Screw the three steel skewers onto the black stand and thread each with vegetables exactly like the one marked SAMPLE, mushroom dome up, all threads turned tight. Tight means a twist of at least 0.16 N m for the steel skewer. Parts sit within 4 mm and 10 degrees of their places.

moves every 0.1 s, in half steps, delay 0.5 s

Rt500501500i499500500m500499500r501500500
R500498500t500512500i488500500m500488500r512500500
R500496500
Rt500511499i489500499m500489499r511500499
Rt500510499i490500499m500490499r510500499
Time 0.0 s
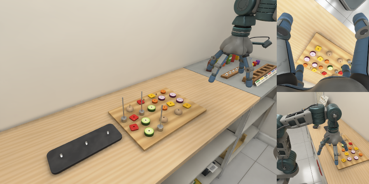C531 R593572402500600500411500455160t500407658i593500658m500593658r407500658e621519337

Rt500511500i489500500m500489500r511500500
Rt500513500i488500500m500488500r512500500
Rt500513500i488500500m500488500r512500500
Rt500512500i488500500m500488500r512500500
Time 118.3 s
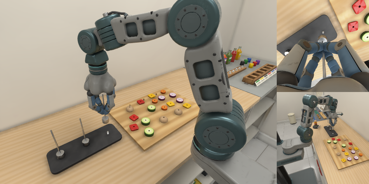C531 R465594372500600500577500436000t500492657i508500657m500509658r491500657e528512340

R502544501
R503556499
R503552499
R500538500
R500526500
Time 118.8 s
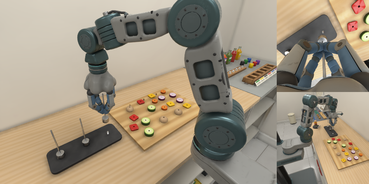C531 R465594372500600500577500436000t500492657i508500657m500509658r491500657e528512340

R500520500
R500516500
R498512499
hold
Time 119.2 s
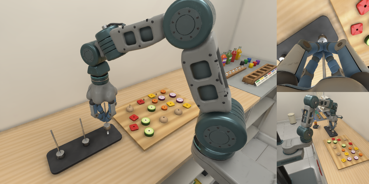C531 R466605372500600500577500436000t500492657i508500657m500509658r491500657e526513341

R501502498
hold
hold
R501502498500528500500e492498493
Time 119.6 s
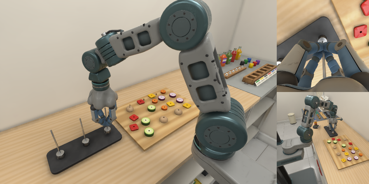C531 R466610372500600500577500436000t500492657i508500657m500509658r491500657e524514342

R501502498500558500500
R501502498500584500500
R501502498500602500500
R501502498498610499500
R499502497500612500500
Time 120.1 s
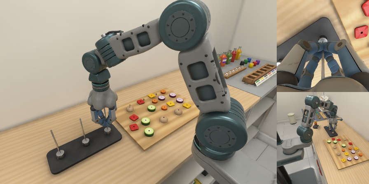C531 R465610372500600500575500434000t500492657i508500657m500509658r491500657e524514342

R499502497500612500500
R499502497500612500500
R498502499500612500500
R498502499500612500500
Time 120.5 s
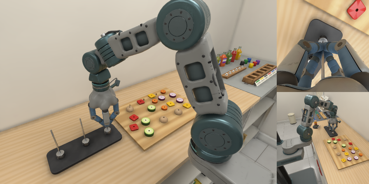C531 R465610372500600500520500402000t500492657i508500657m500509658r491500657e523514340

R498502499500612500500
R498502499498612499500
R498502499498612499500
R498504499500612500500
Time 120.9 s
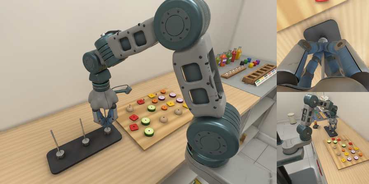C531 R466610372500600500441500419000t500492657i508500657m500509658r491500657e521513338

R498502499500614500500
R498502499500614500500
R498504499500612500500
R500504500500612500500
